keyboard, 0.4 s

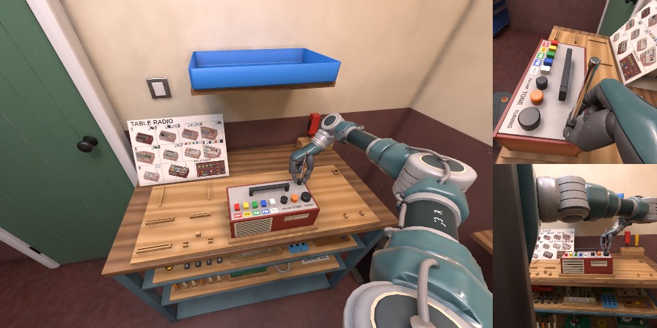R 195 478 480, -3 90 -43, -100 0 8, 6, tips 15 31 125, 16 59 126, 7 44 74, -10 41 66, -22 39 60. Base. Head -31 40. Camera 636, 0 64 77, 100 0 0

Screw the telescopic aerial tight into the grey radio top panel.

> d1 f1 s1 e35 x6 thumb 3 27 -11 index 5 -23 -11 middle 0 0 -4 ring 0 0 -3 little 0 0 -4
